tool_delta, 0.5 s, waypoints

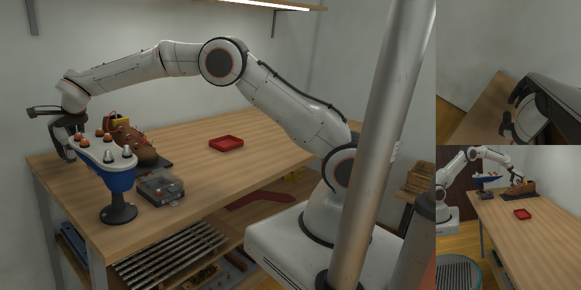R -473 426 872, 0 100 1, -68 -1 73, 10, tips 24 44 154, 25 90 157, 9 62 105, -14 57 94, -30 55 85. Base. Camera 445, 2 37 93, 100 -4 0

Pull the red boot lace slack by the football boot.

R489496488500500434502t500498500i499501500m500500500r500501499l500501500 B500500500
